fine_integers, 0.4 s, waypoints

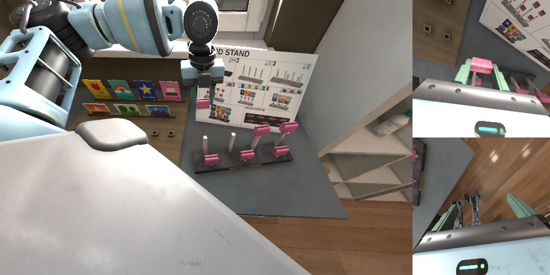R 375 -270 287, 1 1 -100, -1 -100 -1, 110. L 473 278 186, 0 1 -100, 70 -71 -1, 43. Base. Head 38 54. Camera 191 45 481, 46 36 -81, 61 -79 0
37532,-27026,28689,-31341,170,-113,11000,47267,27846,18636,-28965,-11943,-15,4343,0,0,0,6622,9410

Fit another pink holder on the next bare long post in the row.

37497,-27037,28684,-31334,169,-113,11000,45808,14530,19726,-28866,-12309,28,3344,-8,-7,1,6618,9411
